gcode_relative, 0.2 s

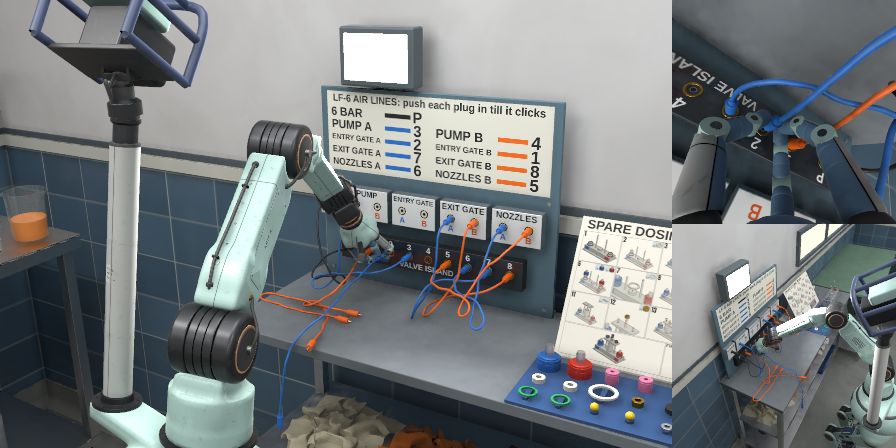R 636 245 963, 60 5 -80, -20 97 -9, 7, tips 0 -25 145, 2 -1 143, -7 -1 147. Base. Camera -728 -995 1677, 67 67 -32, 70 -71 -3

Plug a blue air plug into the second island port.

G91 G1 X0.0 Y0.0 Z0.0 A0.0 B0.0 C0.0 S23.5
